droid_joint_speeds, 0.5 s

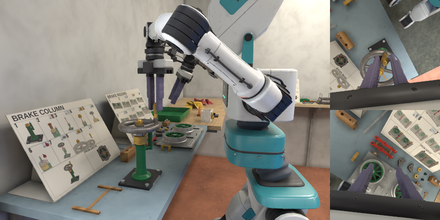R joints 127 68 -92 132 -81 96 44, 389 -271 1059, 42 -4 -91, 30 -94 18, 60. L joints 129 30 -99 99 -55 96 -52, 396 112 1084, 0 1 -100, -87 50 0, 27. Torso joints 304. Camera 226 901 1219, 17 -97 -18, -99 -17 -1

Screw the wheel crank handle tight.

[0.00, 0.00, 0.00, 0.00, 0.00, 0.00, 0.00, 0.53, 0.31, -0.07, -0.40, 0.00, 0.23, -0.22, 2.02, 0.79, -0.001]
